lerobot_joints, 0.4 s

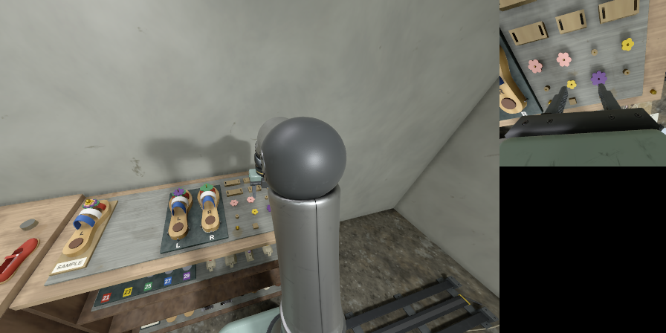R joints -21 15 -31 112 9 55 -7, 478 -40 111, 1 0 -100, -12 -99 0, 59. Torso joints 464. Base. Camera 17 129 624, 77 -19 -60, -24 -97 0
{"j1.pos": -21.4, "j2.pos": 14.9, "j3.pos": -30.7, "j4.pos": 112.0, "j5.pos": 9.4, "j6.pos": 55.2, "j7.pos": -6.9, "grip.pos": 54, "t1.pos": 463.7, "forward.pos": 0.0, "left.pos": 0.0, "turn_left.pos": 0.0}

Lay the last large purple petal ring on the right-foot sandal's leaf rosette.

{"j1.pos": -15.9, "j2.pos": 17.3, "j3.pos": -31.0, "j4.pos": 116.6, "j5.pos": 12.0, "j6.pos": 48.9, "j7.pos": -14.2, "grip.pos": 54, "t1.pos": 463.8, "forward.pos": 0.0, "left.pos": 0.0, "turn_left.pos": 0.0}
